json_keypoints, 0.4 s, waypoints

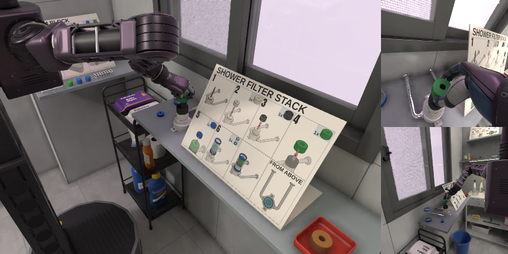R 460 -213 139, 35 23 -91, 63 -77 5, 37, tips 13 13 105, 20 63 105, 5 63 105, -8 34 48, -18 34 43. Base. Camera -23 -885 587, 50 65 -58, 79 -61 -1
{"arm": {"points": [418.8, -240.4, 247.9, 442.2, -191.0, 137.3, 478.5, -235.3, 140.1], "thumb": [13.0, 13.2, 104.6], "index": [20.2, 62.8, 105.2], "middle": [5.1, 63.4, 105.3], "ring": [-8.2, 34.0, 48.1], "little": [-18.0, 33.7, 43.5]}, "base": [0.0, 0.0, 0.000]}

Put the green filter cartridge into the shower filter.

{"arm": {"points": [417.6, -240.3, 220.5, 445.6, -196.5, 110.2, 472.7, -229.6, 112.3], "thumb": [13.9, 31.8, 100.6], "index": [19.1, 53.7, 103.7], "middle": [5.0, 54.0, 102.7], "ring": [-8.3, 34.2, 47.8], "little": [-17.7, 33.7, 43.5]}, "base": [0.0, -0.1, 0.000]}
